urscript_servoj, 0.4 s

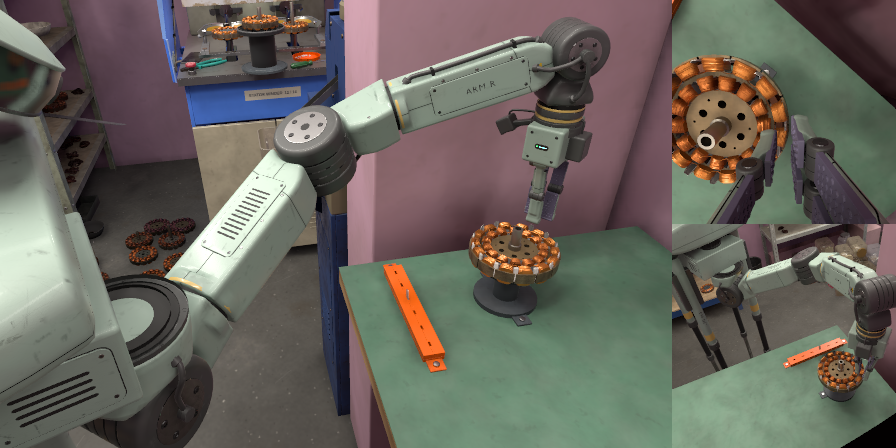R joints -31 113 84 56 -107 -107 44, 840 6 140, 0 0 -100, 95 30 0, 12. Torso joints 586. Camera 226 -415 557, 43 73 -54, 85 -52 -3
servoj([-0.5485, 1.9794, 1.4739, 0.9856, -1.8740, -1.8664, 0.7624])
rq_move(230)
set_torso([0.586])

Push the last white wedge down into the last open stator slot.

servoj([-0.7457, 2.0448, 1.3676, 1.2416, -1.9794, -1.8912, 0.8134])
